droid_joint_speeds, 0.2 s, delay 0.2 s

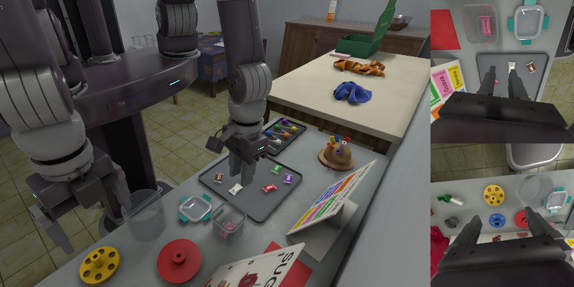R joints 20 15 29 125 0 11 -20, 309 -281 140, 0 0 -100, 0 100 0, 94. L joints -28 38 24 92 1 25 99, 421 -2 95, 1 -1 -100, -95 30 -1, 30. Torso joints 614. Base. Camera 608 -345 468, -49 64 -59, 80 60 0

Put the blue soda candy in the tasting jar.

[0.00, -0.05, 0.16, -0.11, 0.00, 0.00, 0.01, 0.00, 0.46, 0.06, 0.05, 0.45, 0.05, -0.55, -0.97, 0.68, 0.013, 0.000, 0.000, 0.00]
